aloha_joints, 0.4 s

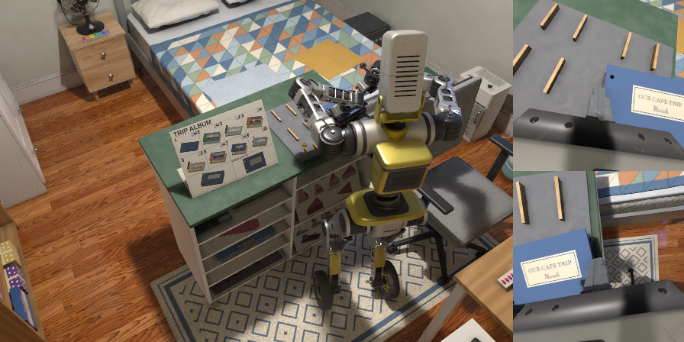R joints 81 27 -87 75 -106 68 21, 590 -104 896, 31 15 -94, 48 -88 1, 0. L joints 95 12 -115 101 55 -88 -55, 491 77 894, 55 34 -76, 49 -87 -2, 0. Torso joints 402. Base. Camera -1004 633 2245, 66 -8 -75, -16 -99 -3
[1.652, 0.215, -2.004, 1.760, 0.968, -1.543, -0.964, 0.00, 1.406, 0.467, -1.516, 1.313, -1.845, 1.192, 0.372, 0.00, 0.402, 0.000, 0.000, 0.000]

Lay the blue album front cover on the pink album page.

[1.632, 0.217, -2.013, 1.752, 0.932, -1.510, -0.955, 0.00, 1.382, 0.448, -1.516, 1.305, -1.840, 1.165, 0.370, 0.00, 0.401, 0.000, 0.000, 0.000]
